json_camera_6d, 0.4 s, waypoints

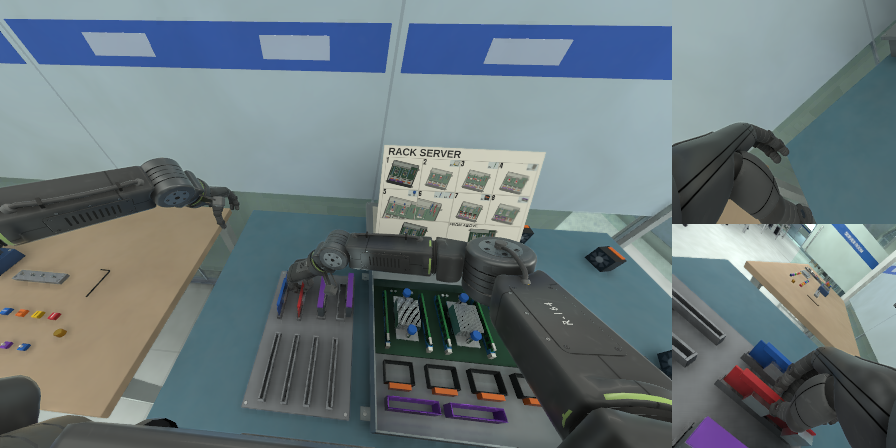R -94 181 625, 0 69 72, -100 -7 6, 1, tips 13 32 104, 20 46 105, 5 46 105, -8 28 56, -18 33 46. L -289 -23 605, 0 69 72, -8 72 -69, 58, tips 13 -4 105, 20 -75 105, 6 -74 105, -8 -34 56, -18 -33 50. Base. Camera 636, 0 -69 -72
{"right": {"position": [-0.094, 0.181, 0.625], "rotation": [-0.093, 0.718, -0.690, -0.996, -0.067, 0.064], "gripper": 0.001, "thumb": [0.013, 0.032, 0.104], "index": [0.020, 0.046, 0.105], "middle": [0.005, 0.046, 0.105], "ring": [-0.008, 0.028, 0.056], "little": [-0.018, 0.033, 0.046]}, "left": {"position": [-0.289, -0.023, 0.605], "rotation": [0.997, 0.053, -0.053, -0.075, 0.722, -0.688], "gripper": 0.058, "thumb": [0.013, -0.004, 0.105], "index": [0.020, -0.075, 0.105], "middle": [0.006, -0.074, 0.105], "ring": [-0.008, -0.034, 0.056], "little": [-0.018, -0.033, 0.050]}, "base": [0.000, 0.000, 0.000]}

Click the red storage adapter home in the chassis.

{"right": {"position": [-0.072, 0.127, 0.568], "rotation": [-0.093, 0.718, -0.689, -0.996, -0.066, 0.066], "gripper": 0.000, "thumb": [0.021, 0.074, 0.073], "index": [0.015, 0.025, 0.092], "middle": [0.003, 0.024, 0.090], "ring": [-0.008, 0.028, 0.056], "little": [-0.018, 0.033, 0.047]}, "left": {"position": [-0.289, -0.023, 0.605], "rotation": [0.997, 0.053, -0.053, -0.075, 0.722, -0.688], "gripper": 0.058, "thumb": [0.013, -0.004, 0.105], "index": [0.020, -0.075, 0.105], "middle": [0.006, -0.074, 0.105], "ring": [-0.008, -0.034, 0.056], "little": [-0.018, -0.033, 0.050]}, "base": [0.000, 0.000, 0.000]}
